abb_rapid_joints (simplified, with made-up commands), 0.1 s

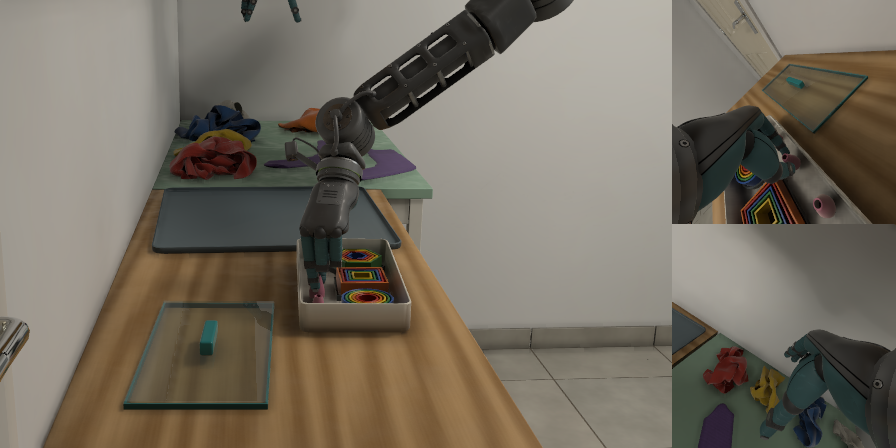R joints 47 86 -62 137 -135 61 -118, 432 -299 349, 1 1 -100, 100 0 1, 96, tips 15 -12 123, 21 106 124, 4 106 125, -13 107 122. L joints 6 61 -38 71 22 -51 101, 401 651 37, -1 0 -100, -31 -95 0, 5, tips 15 -31 124, 16 -58 126, 6 -44 64, -11 -42 57. Torso joints 546. Base. Camera 508 1805 447, -11 -96 -27, -99 11 2
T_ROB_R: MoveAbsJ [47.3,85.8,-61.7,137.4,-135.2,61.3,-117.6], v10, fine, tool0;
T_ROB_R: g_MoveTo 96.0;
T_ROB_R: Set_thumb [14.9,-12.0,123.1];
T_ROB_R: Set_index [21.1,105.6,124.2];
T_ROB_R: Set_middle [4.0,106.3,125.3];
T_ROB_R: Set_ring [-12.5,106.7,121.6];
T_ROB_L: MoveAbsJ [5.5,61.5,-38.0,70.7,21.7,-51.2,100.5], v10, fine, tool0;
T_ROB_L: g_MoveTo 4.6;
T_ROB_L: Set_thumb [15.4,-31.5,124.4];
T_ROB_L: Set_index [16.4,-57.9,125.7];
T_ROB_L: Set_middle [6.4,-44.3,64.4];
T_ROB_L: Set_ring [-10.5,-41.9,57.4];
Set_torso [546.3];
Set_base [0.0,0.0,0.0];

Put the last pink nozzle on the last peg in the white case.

T_ROB_R: MoveAbsJ [47.3,85.8,-61.7,137.4,-135.2,61.2,-117.6], v10, fine, tool0;
T_ROB_L: MoveAbsJ [5.9,60.2,-38.2,69.1,20.7,-50.5,100.6], v80, fine, tool0;
T_ROB_L: g_MoveTo 0.0;
T_ROB_L: Set_thumb [16.2,-38.5,122.7];
T_ROB_L: Set_index [17.3,-50.7,123.5];
T_ROB_L: Set_middle [6.4,-44.3,64.2];
T_ROB_L: Set_ring [-10.6,-41.9,57.3];
